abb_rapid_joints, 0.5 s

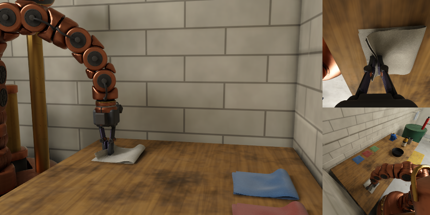R joints -64 1 3 29 -7 20 -67, 229 333 19, 1 1 -100, 72 69 2, 5. Torso joints 446. Camera 1121 -24 297, -84 52 -15, 53 85 0
MoveAbsJ [-63.9,1.4,2.9,28.9,-7.1,19.9,-67.0], vmax, fine, tool0;
g_MoveTo 5.2;
Set_torso [446.1];

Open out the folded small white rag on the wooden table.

MoveAbsJ [-64.0,1.4,3.0,28.1,-7.2,20.9,-67.2], vmax, fine, tool0;
g_MoveTo 0.0;
